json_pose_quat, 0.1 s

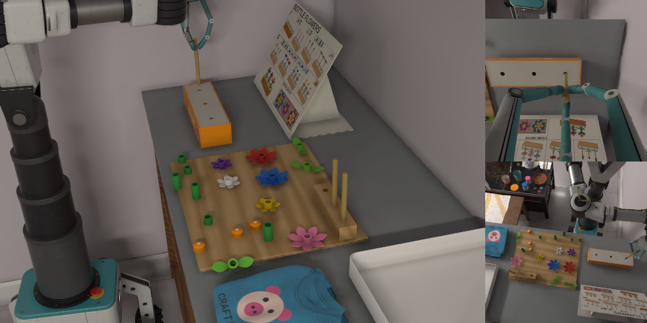R 460 295 1009, 1 1 -100, 41 91 1, 7, tips 0 -10 198, 8 5 199, -9 5 199. Base. Camera 402 -1555 1709, 8 85 -52, 99 -13 -5
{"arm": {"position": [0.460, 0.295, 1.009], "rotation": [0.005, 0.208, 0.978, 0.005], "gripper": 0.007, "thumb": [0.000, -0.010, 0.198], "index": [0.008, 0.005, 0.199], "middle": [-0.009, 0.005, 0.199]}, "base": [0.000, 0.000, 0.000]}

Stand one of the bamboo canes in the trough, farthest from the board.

{"arm": {"position": [0.461, 0.294, 0.994], "rotation": [0.006, 0.208, 0.978, 0.008], "gripper": 0.000, "thumb": [0.000, -0.002, 0.195], "index": [-0.005, -0.002, 0.194], "middle": [0.003, -0.003, 0.194]}}
